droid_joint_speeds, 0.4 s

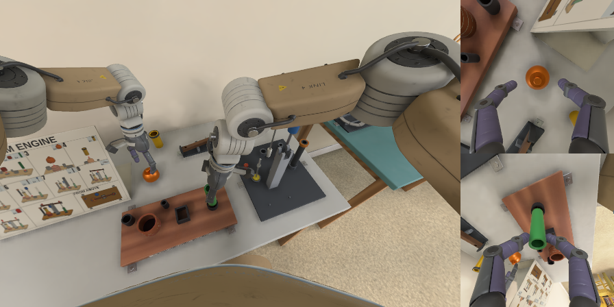R joints 98 -7 -103 93 -60 2 15, 325 60 924, 2 27 -96, -100 8 0, 23, tips 0 -20 145, 0 20 146. L joints 95 16 -127 56 -74 24 6, 450 317 867, -17 12 -98, 57 82 0, 70, tips 0 44 146, 0 -43 147. Torso joints 523. Base. Head 0 52. Camera 97 2 1386, 62 0 -79, 0 -100 0

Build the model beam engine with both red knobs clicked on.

[-0.05, 0.02, -0.02, -0.02, 0.04, -0.01, -0.04, 0.93, 0.000, 0.000, 0.000, 0.000, 0.000, 0.000, 0.00, 0.00, 0.00, 0.00, 0.00, 0.00, 0.00, 0.44, 0.000, 0.000, 0.000, 0.000, 0.000, 0.000, 0.000, 0.000, 0.000, 0.000, 0.00, 0.00]
